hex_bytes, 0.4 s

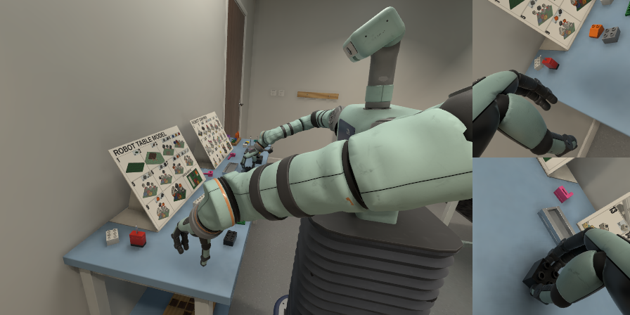R 92 463 1138, 0 100 0, -99 0 -12, 26, tips 13 20 104, 18 59 105, 4 59 105. L -74 350 368, 0 100 1, 79 1 -61, 46, tips 13 -10 104, 18 -68 105, 4 -69 105. Base. Camera 483, 2 33 94, 100 -5 0

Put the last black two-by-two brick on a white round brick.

85280F5938028026BEDE580280E7FE7F67F28008047F48008008008008008008006CB800800800800800800800800800800800800
